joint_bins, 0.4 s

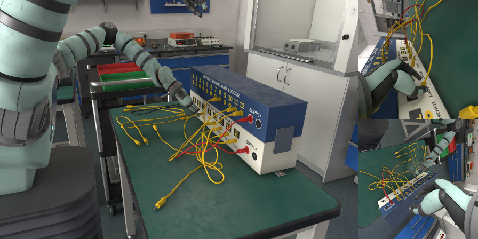R joints 169 50 -127 76 -56 88 91, 504 -98 452, 45 -38 -80, 0 90 -43, 9, tips 13 24 104, 13 54 105, 5 37 63. L joints 111 68 -120 100 9 2 44, 620 189 56, 62 3 -78, -11 99 -5, 10, tips 12 -23 104, 13 -55 105, 5 -37 62. Torso joints 177. Base. Camera 218 -733 458, 31 87 -39, 94 -34 -1

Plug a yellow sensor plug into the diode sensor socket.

128 128 128 128 128 128 128 28 128 128 128 128 128 128 128 128 128 116 137 144 139 125 113 124 26 128 127 128 128 128 128 128 128 128 128 128 128 128
